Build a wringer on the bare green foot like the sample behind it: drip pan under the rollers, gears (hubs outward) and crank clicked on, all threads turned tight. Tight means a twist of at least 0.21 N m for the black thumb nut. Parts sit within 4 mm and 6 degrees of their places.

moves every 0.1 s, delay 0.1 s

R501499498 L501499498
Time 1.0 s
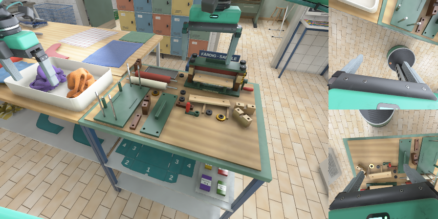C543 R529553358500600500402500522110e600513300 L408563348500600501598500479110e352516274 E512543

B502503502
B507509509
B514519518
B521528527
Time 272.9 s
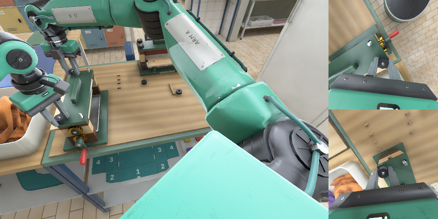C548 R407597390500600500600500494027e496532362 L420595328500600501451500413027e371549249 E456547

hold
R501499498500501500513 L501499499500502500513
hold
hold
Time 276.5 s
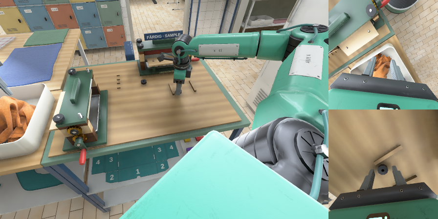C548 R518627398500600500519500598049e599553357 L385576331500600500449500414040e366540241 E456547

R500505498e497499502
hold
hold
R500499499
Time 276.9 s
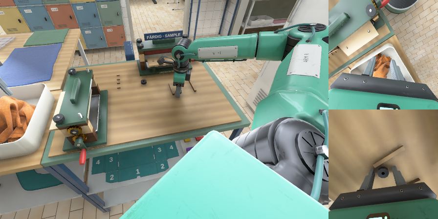C548 R517631398500600500519500598049e598552358 L385576331500600500449500414040e366540241 E456547

R500499499500500501460
R500499499500500501460
R500499498500500500463
hold
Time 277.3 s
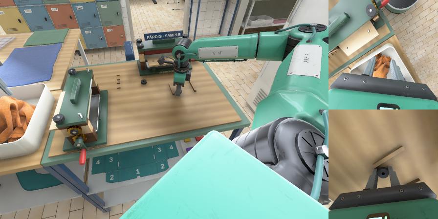C548 R517631398499600500519500598029e598553358 L385576331500600500449500414040e366540241 E456547

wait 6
R500499499
hold
hold
R497482496501497500500
R492465492501491500500
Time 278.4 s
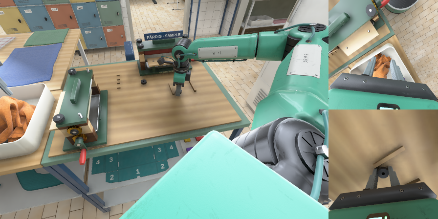C548 R517631398500600500518500598029e598553358 L385576331500600500449500414040e366540241 E456547

R479463481500478500500
R467472471500465500500
R459478466500458499500
R459480466500458499500e470482516
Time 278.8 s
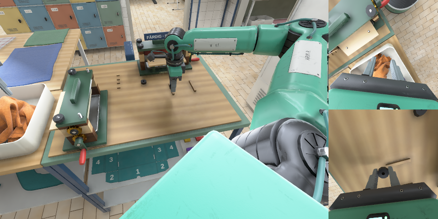C548 R507618390500600501481499598029e596550359 L385576331500600500449500414040e366540241 E456547

R460481465500458500500e469482515
R461481466500458501500e467484514
R461481465500458500500e463484514
R460480465500457500500e461482513
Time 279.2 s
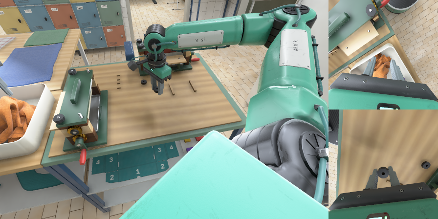C548 R490610377500600500428499570029e584544365 L385576331500600500449500414040e366540241 E456547

R460481466500458500500e459481511
R460481466500458500500
R460480465500457500500
R460481465500458500500
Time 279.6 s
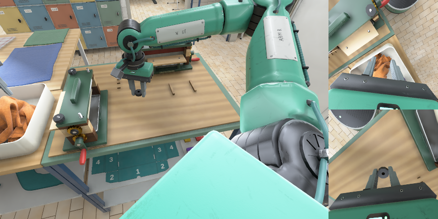C548 R474602363500600500401500515029e568535370 L385576331500600500449500414040e366540241 E456547

R460481466500458500500e453484504
R460481466500458500500
R460479466500457500500
R461480465500457500500
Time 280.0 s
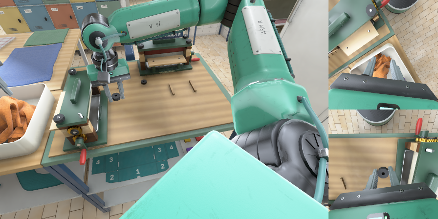C548 R457595349500600500410500456029e549529372 L386576331500600500449500414040e366540242 E456547

R460480465500457501500e451490495
R461484467500459501500
R466494471501464500500
R474504477501472500500
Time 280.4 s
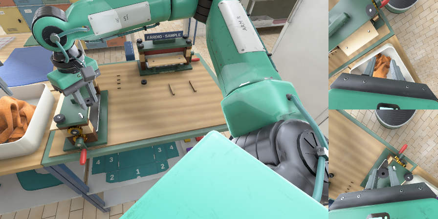C548 R440588336499600500451499413029e529525370 L386576331500600500449500414040e366540242 E456547

R486506487500484500500
hold
hold
hold
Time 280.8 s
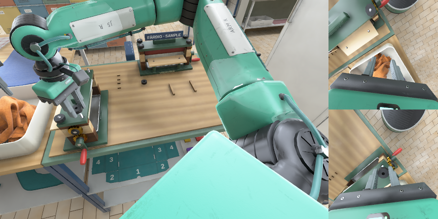C548 R435590332500600500470500405029e520527369 L386576331500600500449500414040e367540241 E456547

hold
hold
hold
R501499500
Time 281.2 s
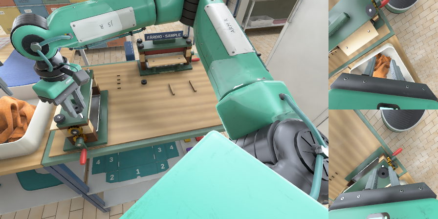C548 R435590332500600500469500405029e520527369 L386576331500600501449500414040e366540242 E456547

hold
hold
hold
R501500499
R501502499
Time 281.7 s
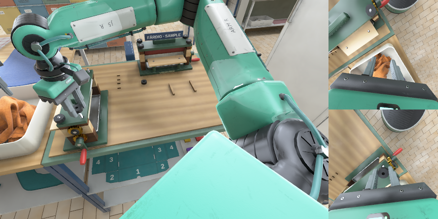C548 R435590332500600500469500405029e520527369 L386576331500600501449500414040e366540242 E456547

R502504499
R502504498
R501504498
R500504499
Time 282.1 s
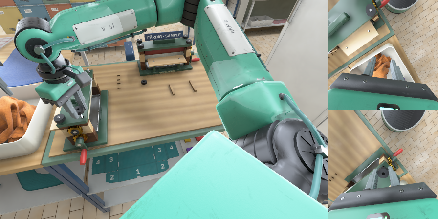C548 R436592332500600500469500405029e520528369 L386576331500600501449500414040e366540241 E456547

R500504499
R500505499
R500499499
hold
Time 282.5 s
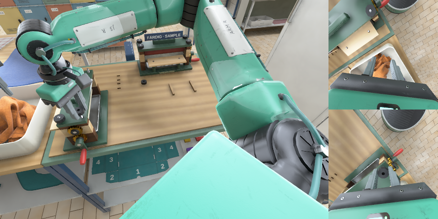C548 R435592332499600500469500405029e520528370 L385576331500600501449500414040e366541242 E456547

hold
hold
hold
R501499499
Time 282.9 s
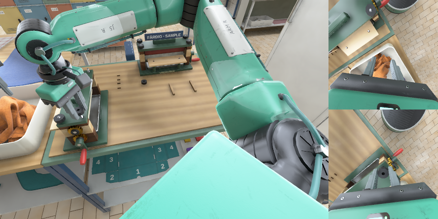C548 R436592332500600500469500405029e520528369 L386576331500600500449500414040e367540242 E456547

hold
R500500498
R500502496
R499502497
R498502498
